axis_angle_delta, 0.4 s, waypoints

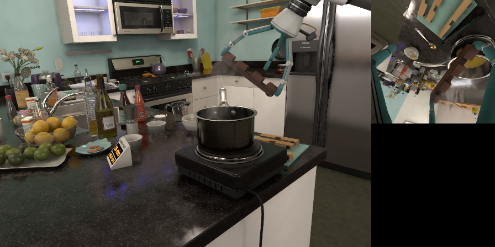R 641 -298 277, 54 17 -82, -31 95 -1, 175, tips 0 -108 190, 101 53 186, -100 53 187. Base. Camera 100 392 371, 76 -58 -28, -62 -79 -5

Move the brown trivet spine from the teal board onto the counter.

position: -0.9 12.0 -0.1; rotation: 0.02 0.99 -0.14 1.7; thumb: 0.0 0.0 0.0; index: -1.3 -0.2 0.6; middle: 1.3 -0.3 0.5
base: 0.0 0.0 0.0
